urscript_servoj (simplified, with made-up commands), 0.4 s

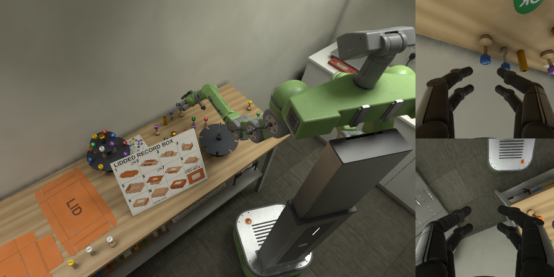R joints 13 -40 71 86 109 160 6, 373 -265 190, 0 0 -100, 0 100 0, 46, tips 18 -31 146, 18 31 147, -18 31 147, -18 -31 147. L joints 15 31 2 58 134 65 115, 697 463 115, 47 53 -71, -75 66 0, 42, tips 19 29 146, 18 -29 146, -18 -28 146, -18 28 146. Torso joints 803. Base. Camera -495 647 1324, 59 -18 -79, -24 -97 4
right: servoj([0.2290, -0.6979, 1.2476, 1.4930, 1.9105, 2.7926, 0.1104])
right: rq_move(163)
right: set_thumb([0.018, -0.031, 0.146])
right: set_index([0.018, 0.031, 0.147])
right: set_middle([-0.018, 0.031, 0.147])
right: set_ring([-0.018, -0.031, 0.147])
left: servoj([0.2615, 0.5452, 0.0316, 1.0175, 2.3449, 1.1261, 2.0050])
left: rq_move(171)
left: set_thumb([0.019, 0.029, 0.146])
left: set_index([0.018, -0.029, 0.146])
left: set_middle([-0.018, -0.028, 0.146])
left: set_ring([-0.018, 0.028, 0.146])
set_torso([0.803])
set_base([0.000, 0.000, 0.0000])

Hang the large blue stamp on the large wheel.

right: servoj([0.2281, -0.6966, 1.2473, 1.4917, 1.9101, 2.7927, 0.1111])
right: rq_move(162)
left: servoj([0.2672, 0.6141, -0.0183, 0.9167, 2.3342, 1.0346, 2.0793])
left: rq_move(184)
left: set_thumb([0.019, 0.025, 0.145])
left: set_index([0.018, -0.023, 0.145])
left: set_middle([-0.018, -0.022, 0.145])
left: set_ring([-0.018, 0.022, 0.145])
set_base([0.000, 0.000, 0.0001])
